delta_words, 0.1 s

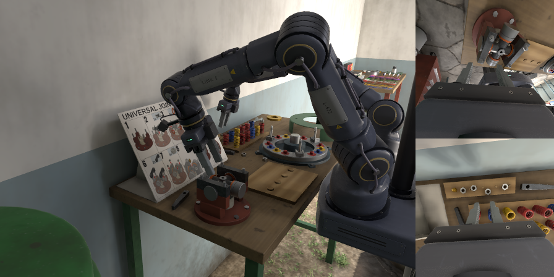R 73 429 1406, -22 96 15, 57 0 82, 24. L 19 351 782, 40 92 3, 33 -17 93, 54. Base. Camera 1375, 0 34 94, 100 -1 0

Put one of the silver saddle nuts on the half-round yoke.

R left 17 down 30 away 23 tipaway 1 L right 0 B500500500
